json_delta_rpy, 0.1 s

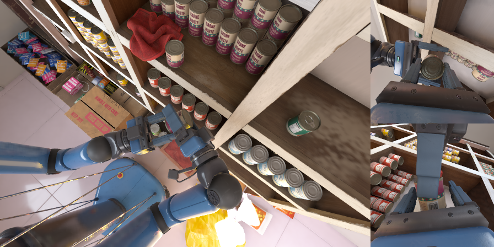R 500 -140 1259, 38 91 -16, -37 30 88, 80. L 472 -147 1249, 79 -57 23, 59 81 -3, 53. Camera 382 -252 1698, 24 17 -95, 62 -79 1

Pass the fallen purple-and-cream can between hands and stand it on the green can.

{"right": {"grip": 0.45}, "left": {"grip": 0.46}}
